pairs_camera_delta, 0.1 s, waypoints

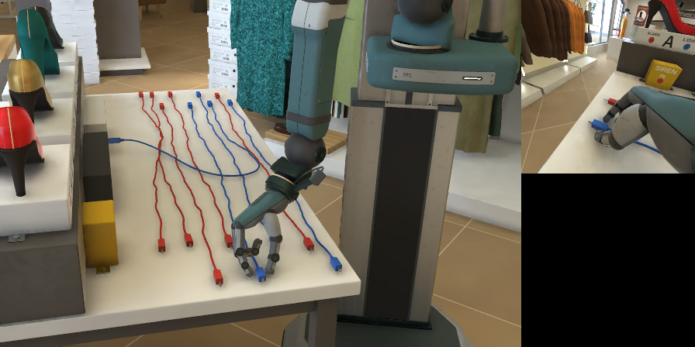R -3 166 1131, 10 99 -11, -97 8 -22, 10, tips 16 29 124, 15 65 126, 6 43 74. Base. Camera 628, 2 -91 -41

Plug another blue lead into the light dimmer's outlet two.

position x=+0 y=+1 z=+0 rotation rx=+0.0 ry=+0.8 rz=+0.2 grip=-7 thumb thumb_x=-1 thumb_y=+4 thumb_z=+0 index index_x=+0 index_y=-6 index_z=+0 middle middle_x=+0 middle_y=+0 middle_z=+0 | base forward=+0 left=+0 turn_left=+0.0
